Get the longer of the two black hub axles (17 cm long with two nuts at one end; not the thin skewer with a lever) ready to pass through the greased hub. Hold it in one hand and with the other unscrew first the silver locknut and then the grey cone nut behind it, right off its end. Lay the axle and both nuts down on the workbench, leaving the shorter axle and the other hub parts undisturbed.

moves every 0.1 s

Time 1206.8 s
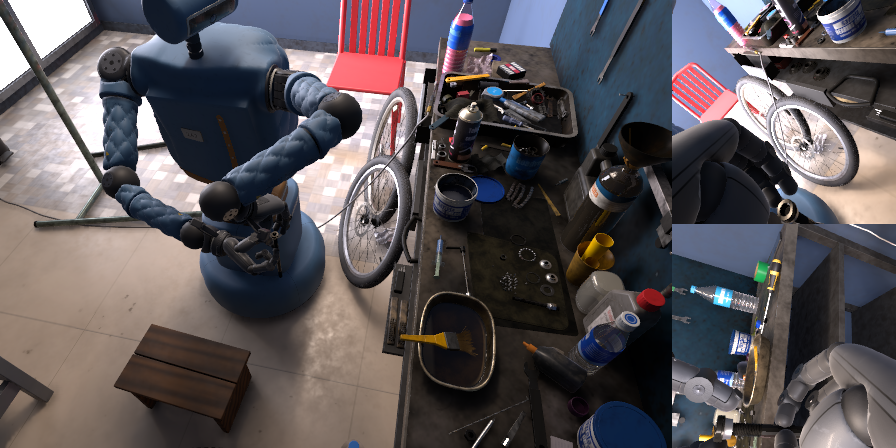C550 R467699396595478524532543415000t517536608i524552609m506545563r486543556e352700453 L466685396500600500449500414024t516473624i525433624m506433625r487460566e502627429

L499498502t500495500i500504500m500505500e496498499
L499498501499499500500
Lt500495500i500504500m500505500
L499498502500499500500t500496500i500505500m500504500
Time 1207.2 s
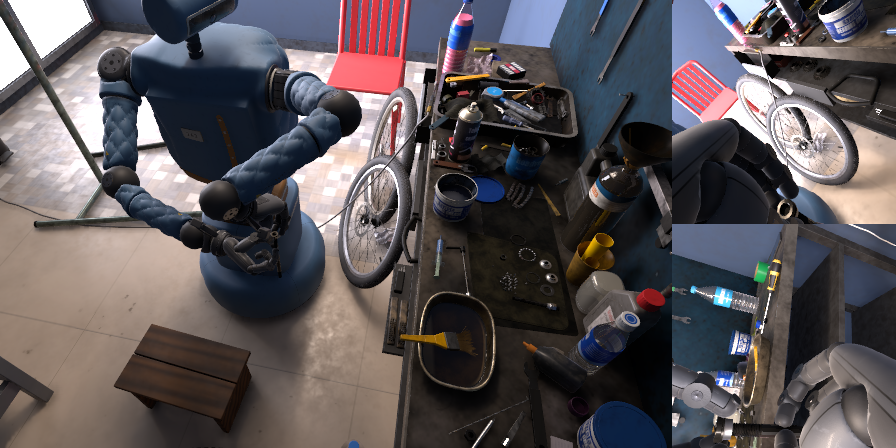C550 R467699396595478524532543415000t517536608i524552609m506545563r486543556e352700453 L466685396500600500450499413014t516468624i525437624m506438625r487460566e501626430

L500498502500483500500t501496499i500502500m500502499
L500499502500461500500t501489496i500505498m500505497r500500498e508506501
L501499502500449500500t502482494i499507497m500508496r500500497
L500498502500446500500t502485495m500507497
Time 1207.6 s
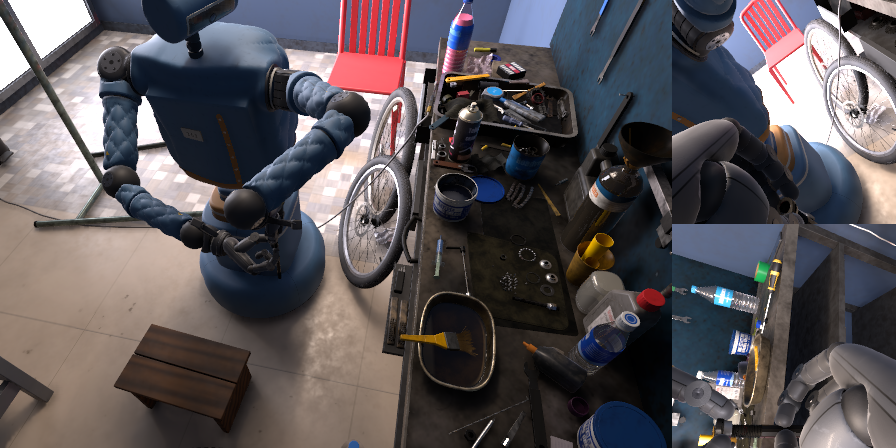C550 R467699396595478524532543415000t517536608i524552609m506545563r486543556e353700454 L466685396500600499508499400008t517465623i525439624m506441623r487460564e506628431

L500499502500446500500t502485495i499507498r500500497
L499498503500446500500r500500497e537517518
L499498503500446500500t501486495e539521521
L500498503500446501500t501487496r500500497
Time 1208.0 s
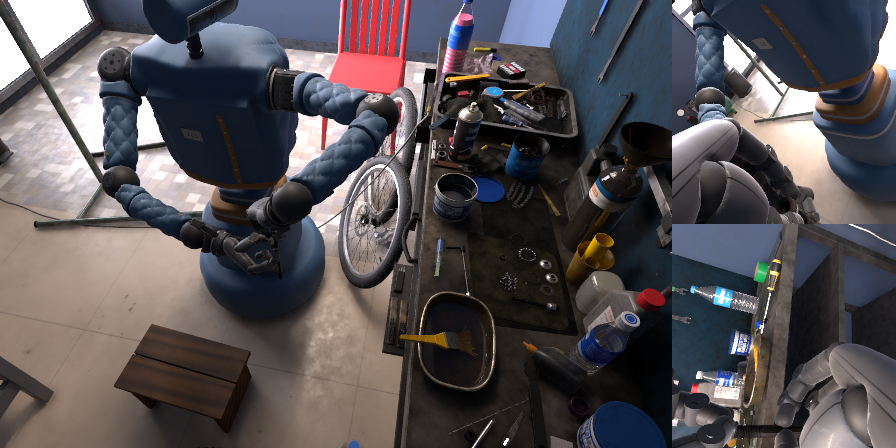C550 R467699396595478524532543415000t517536608i524552609m506545563r486543556e352700454 L466685397501600500572499431008t517465623i525439624m506441623r487460561e522634439

L499498502499446501500
L499498503499446500500e532508534
L499498503500450500500t501488496i500506498m500505498r500499498
L498498502499455501500t501489496
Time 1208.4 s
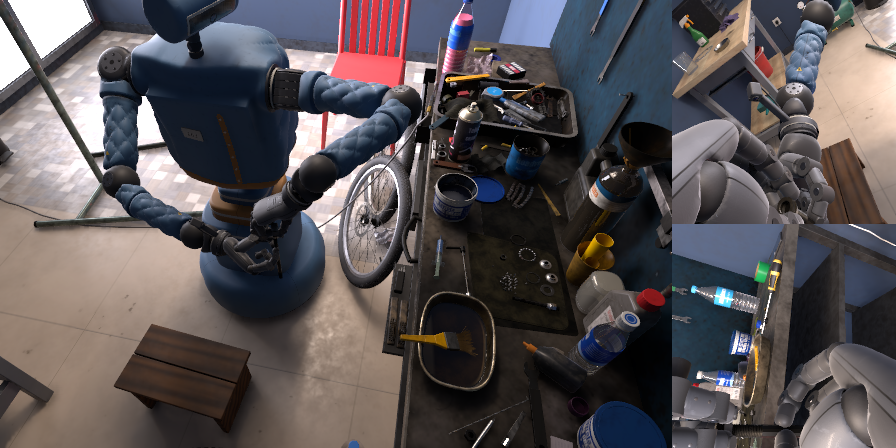C550 R467699397595478524532543415000t517536608i524552609m506545563r486543556e352700454 L466685397500600500600500504008t517465623i525439624m506441623r487460559e537639454

L498499501499459500500t501490496m500504498r500499498e515503523
L498498502500462500500t501490497m500504499r500499499
L498498502500463500500r500499499e507506510
L498498502500463500500t501488496m500505498r500499499e504510503
